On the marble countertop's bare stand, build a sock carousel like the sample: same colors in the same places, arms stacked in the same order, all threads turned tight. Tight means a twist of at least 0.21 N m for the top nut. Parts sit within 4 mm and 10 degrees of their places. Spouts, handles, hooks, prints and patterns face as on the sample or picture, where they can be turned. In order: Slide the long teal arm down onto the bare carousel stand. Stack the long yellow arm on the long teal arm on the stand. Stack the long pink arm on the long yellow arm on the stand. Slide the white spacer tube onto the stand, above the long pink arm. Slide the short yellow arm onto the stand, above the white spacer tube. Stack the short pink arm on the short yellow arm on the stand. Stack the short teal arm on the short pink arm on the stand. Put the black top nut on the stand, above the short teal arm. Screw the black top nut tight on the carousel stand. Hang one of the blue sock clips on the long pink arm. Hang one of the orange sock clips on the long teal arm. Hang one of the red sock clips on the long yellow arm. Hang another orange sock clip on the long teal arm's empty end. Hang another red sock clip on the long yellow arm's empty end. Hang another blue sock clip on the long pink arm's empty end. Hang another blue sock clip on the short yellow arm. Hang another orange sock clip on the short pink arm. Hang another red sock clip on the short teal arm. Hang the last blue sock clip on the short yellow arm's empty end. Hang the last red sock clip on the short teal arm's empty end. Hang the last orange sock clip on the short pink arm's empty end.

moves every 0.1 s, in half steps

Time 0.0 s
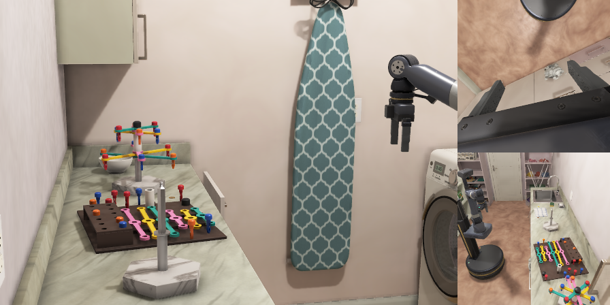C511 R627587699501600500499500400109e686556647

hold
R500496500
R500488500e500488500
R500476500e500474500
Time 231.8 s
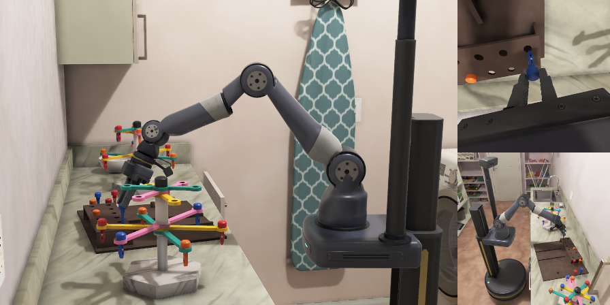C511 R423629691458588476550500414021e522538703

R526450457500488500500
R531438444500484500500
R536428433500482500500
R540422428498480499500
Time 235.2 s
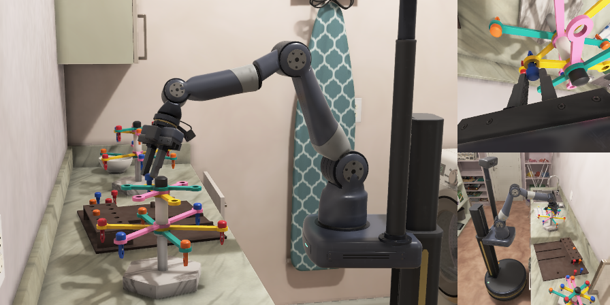C511 R450596642473588460583500444021e544523689

R502516501
R504512502
R504506502
hold
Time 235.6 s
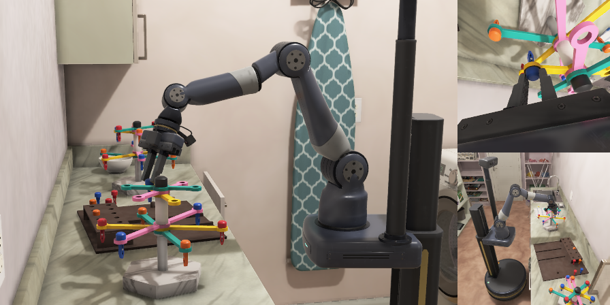C511 R450599642473588460583500444021e543524689

hold
R502498501500500500517
hold
hold
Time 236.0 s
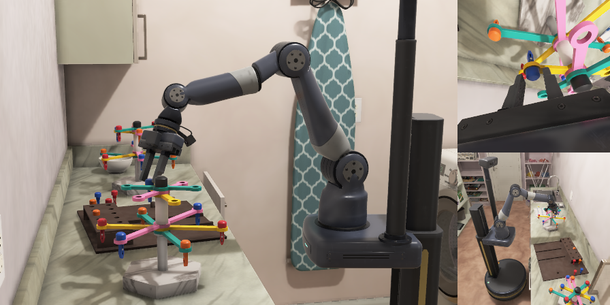C511 R450599642473588460583500444036e543524689

R501498503
hold
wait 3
R501482503500502500500
R500466504500504500500
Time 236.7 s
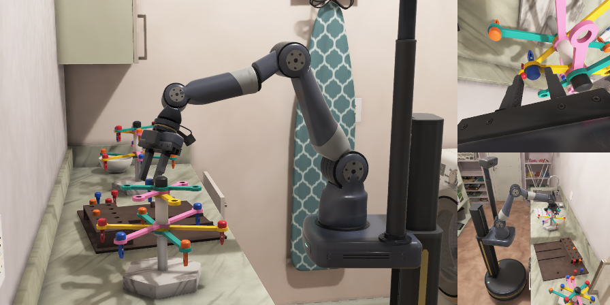C511 R450598642473588460582500443038e544523689

R499466508500504500500
R493474516499506502500
R485482528500510500500
R477488538500512500500
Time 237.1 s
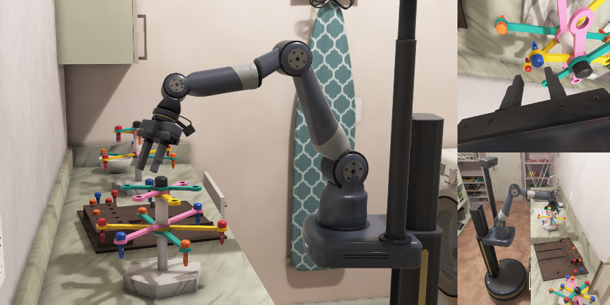C511 R448592645470588462579500439038e545523690

R465498555500516500500
R459508569500520500500
R450518583500524500500
R443526591500528500500
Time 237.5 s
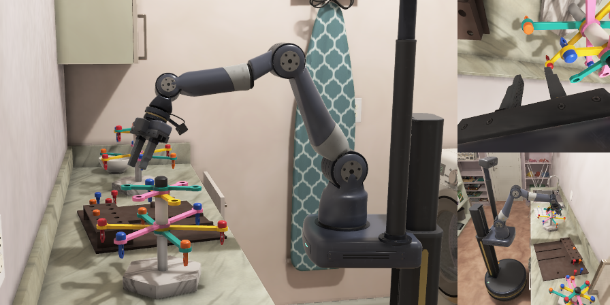C511 R438594659465588467569500428038e540525693

R442534592500530500500
R444538591499528502500
R445542589501528503500
R445544589502530501500
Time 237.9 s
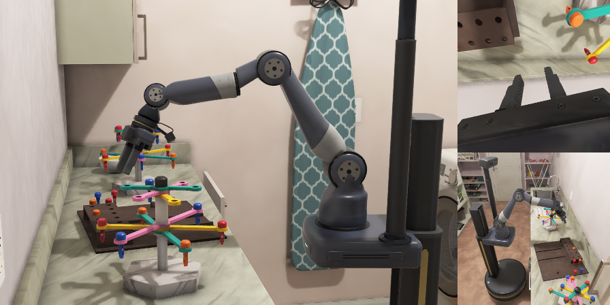C511 R425602679459587475552500415038e531531699

R447546586500530500500
R449546587500528500500
R448550588500528500500
R449554587500528500500
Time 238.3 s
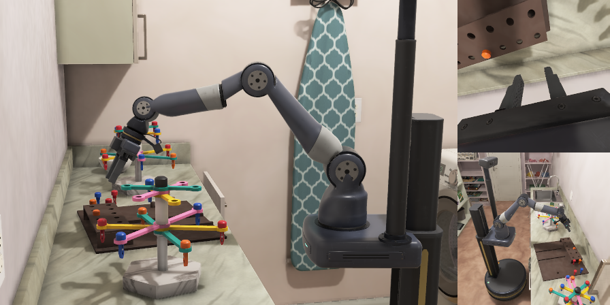C511 R413613698455588484532500405038e521540704

R450556583502528501500
R454556580501530503500
R456560575499528502500
R461560568500526500500
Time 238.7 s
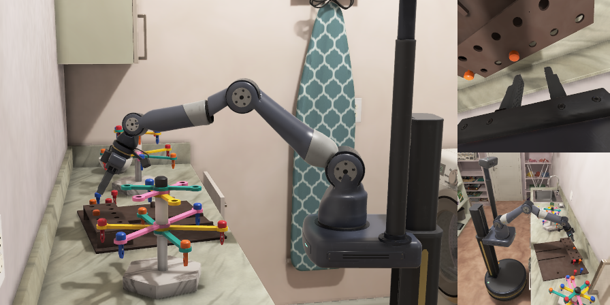C511 R402626716452588494511500401038e511553710

R473552547502520501500
R486540527502514501500
R497522512
hold
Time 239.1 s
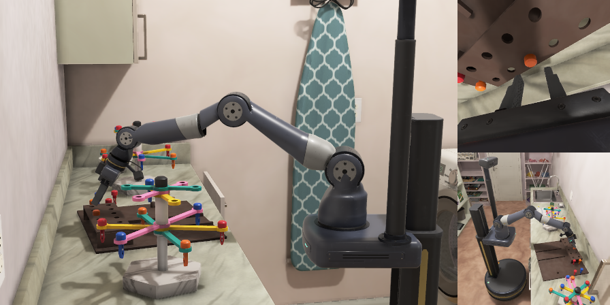C511 R397636723452588500500500400038e506561712

hold
hold
R500514500
R497530501
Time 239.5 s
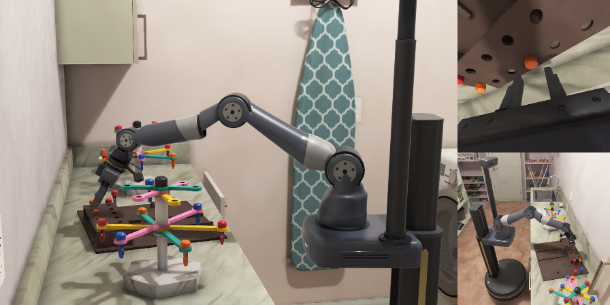C511 R397638723452588500500500400038e506562712

R497536501
R500528500499502502500
R502516501
hold
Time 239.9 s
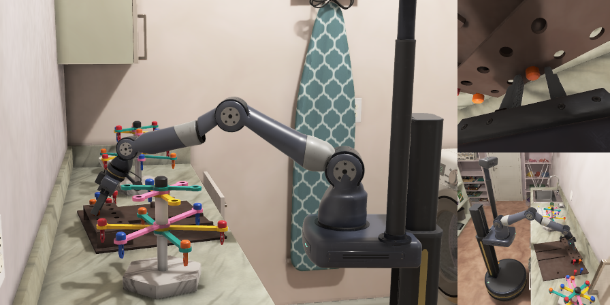C511 R396644723452588500499500400038e504565712

hold
hold
hold
R503498499500500500462
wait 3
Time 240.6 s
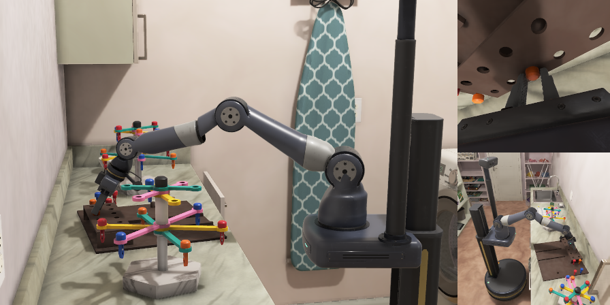C511 R397643723452588501499500400022e504565712

hold
hold
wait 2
R502484501
R502468501
